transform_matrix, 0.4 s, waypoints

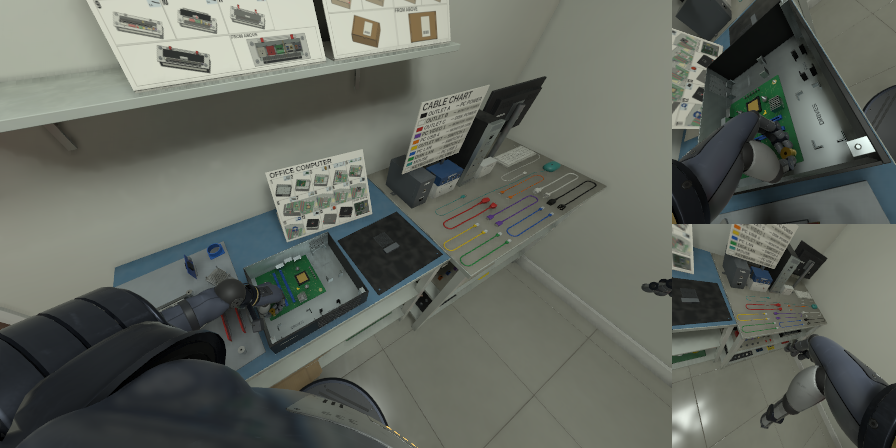R 408 -409 435, 0 0 -100, 100 0 0, 96, tips 15 -12 123, 21 106 124, 4 106 125, -13 107 122, -28 104 102. L 285 318 42, -19 10 -98, -88 43 21, 10, tips 17 -34 124, 23 -58 123, 6 -59 123, -9 -40 63, -21 -39 56. Base. Camera 120 30 788, 60 24 -76, 37 -93 0
right matrix: 0.000 1.000 0.001 0.408 1.000 0.000 -0.001 -0.409 -0.001 0.001 -1.000 0.435; gripper: 0.096; thumb: 0.015 -0.012 0.123; index: 0.021 0.106 0.124; middle: 0.004 0.106 0.125; ring: -0.013 0.107 0.122; little: -0.028 0.104 0.102
left matrix: -0.445 -0.876 -0.186 0.285 -0.896 0.433 0.102 0.318 -0.009 0.212 -0.977 0.042; gripper: 0.010; thumb: 0.017 -0.034 0.124; index: 0.023 -0.058 0.123; middle: 0.006 -0.059 0.123; ring: -0.009 -0.040 0.063; little: -0.021 -0.039 0.056
base: 0.000 0.000 0.000

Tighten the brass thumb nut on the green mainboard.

right matrix: 0.000 1.000 0.000 0.409 1.000 0.000 0.000 -0.410 0.000 0.000 -1.000 0.434
left matrix: -0.985 -0.171 -0.033 0.286 -0.174 0.963 0.205 0.318 -0.003 0.207 -0.978 0.043; gripper: 0.000; thumb: 0.018 -0.065 0.109; index: 0.021 -0.046 0.119; middle: 0.006 -0.048 0.118; ring: -0.010 -0.040 0.059; little: -0.021 -0.039 0.053
